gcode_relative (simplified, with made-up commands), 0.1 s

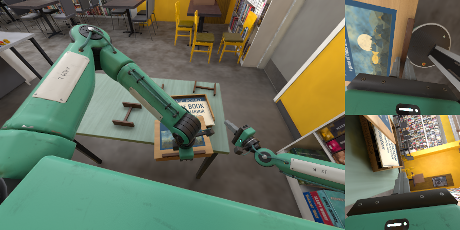R 541 -177 125, 77 63 -12, 15 0 99, 0. L 342 12 116, 3 -3 -100, -96 -29 -2, 13. Base. Camera 129 15 641, 61 14 -78, 22 -98 0

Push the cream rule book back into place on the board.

T1 G91 G1 X-11.7 Y23.7 Z-10.2 A0.1 B0.6 C2.4 S0.0
T2 G91 G1 X-3.4 Y23.6 Z0.8 A0.0 B0.0 C0.0 S0.0
